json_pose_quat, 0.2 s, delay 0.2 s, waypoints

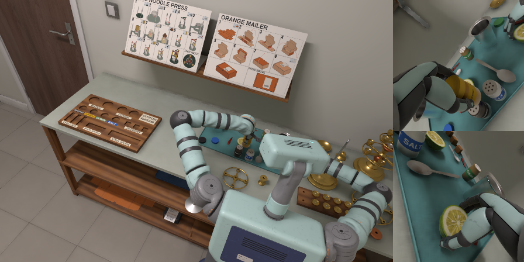R 599 -76 30, 0 -1 -100, 87 50 0, 58, tips 13 3 105, 18 75 105, 4 73 105. L 570 149 137, 0 0 -100, -98 17 0, 32, tips 15 -16 105, 17 -61 105, 4 -60 105. Base. Camera -382 157 1056, 69 19 -70, 35 -93 9
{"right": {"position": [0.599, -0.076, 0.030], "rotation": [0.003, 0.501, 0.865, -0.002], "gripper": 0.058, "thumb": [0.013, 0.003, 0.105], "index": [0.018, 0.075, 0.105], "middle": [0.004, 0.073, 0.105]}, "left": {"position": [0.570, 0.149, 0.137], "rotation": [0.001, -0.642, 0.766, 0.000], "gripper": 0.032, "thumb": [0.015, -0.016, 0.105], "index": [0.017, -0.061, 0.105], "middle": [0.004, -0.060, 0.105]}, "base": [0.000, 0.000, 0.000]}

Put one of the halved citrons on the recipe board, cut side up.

{"right": {"position": [0.600, -0.075, 0.031], "rotation": [0.001, 0.500, 0.866, -0.002], "gripper": 0.041, "thumb": [0.013, 0.011, 0.105], "index": [0.018, 0.070, 0.105], "middle": [0.004, 0.071, 0.105]}, "left": {"rotation": [0.002, -0.642, 0.767, -0.001], "gripper": 0.018, "thumb": [0.015, -0.033, 0.101], "index": [0.017, -0.050, 0.102], "middle": [0.004, -0.054, 0.103]}}
